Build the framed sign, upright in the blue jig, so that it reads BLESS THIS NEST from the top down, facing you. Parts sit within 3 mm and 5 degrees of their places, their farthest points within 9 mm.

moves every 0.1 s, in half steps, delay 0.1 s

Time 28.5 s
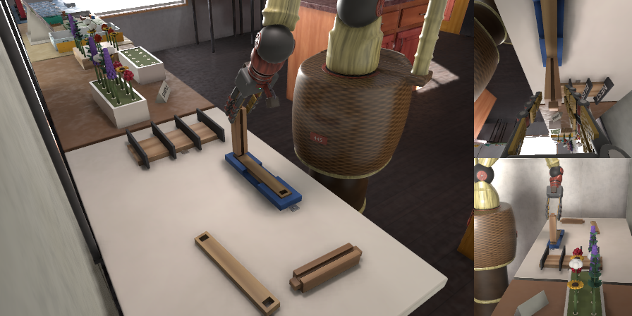C534 R498611477472584547414501449050e551458484

R493456517485500490460
R496468512490500493500
R497476508493502495500
R499486504497502498460
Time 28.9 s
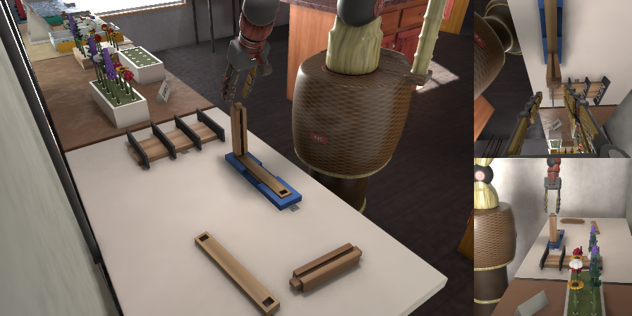C534 R497603480479590537414501448042e556453494

R502494504498500499461
hold
hold
hold
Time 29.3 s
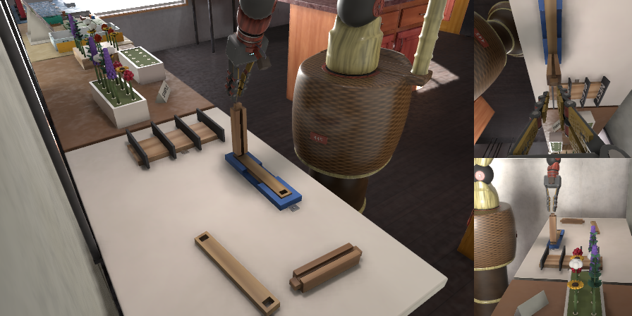C534 R497602480480591536414501449008e556452495

hold
hold
hold
hold
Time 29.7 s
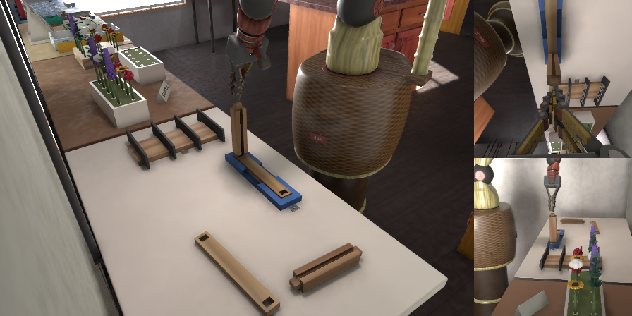C534 R497602480479591536414501449000e556452495

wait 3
R502504504
R502512504502500501500
R500516503
R500514503
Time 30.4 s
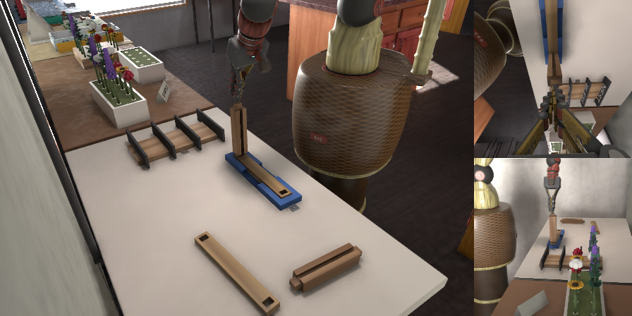C534 R497604481479591537414501449000e555454493

R501516506
R501524508
R501528508
R501532508
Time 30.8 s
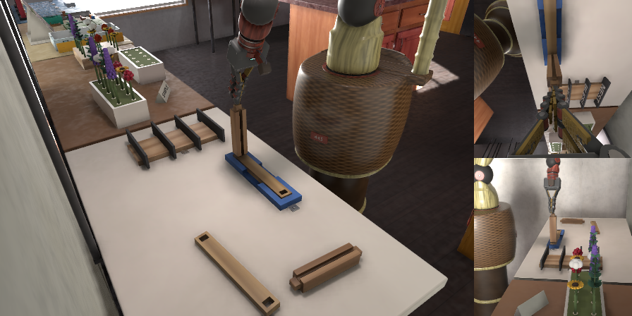C534 R497605480478591536414500449000e554454493

R502538511
R502540514
R502538514
R504536512
